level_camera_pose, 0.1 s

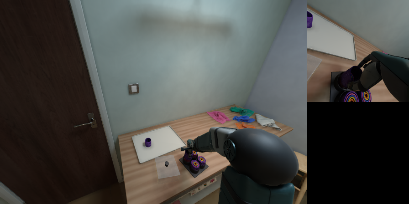R 254 642 495, 0 100 1, 18 -1 98, 32, tips 15 14 125, 15 77 125, 6 45 63. Base. Camera 1530, 0 44 90, 100 0 0
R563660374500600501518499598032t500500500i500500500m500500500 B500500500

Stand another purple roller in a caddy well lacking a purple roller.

R563667374500600500519499598017t501512499i501489498
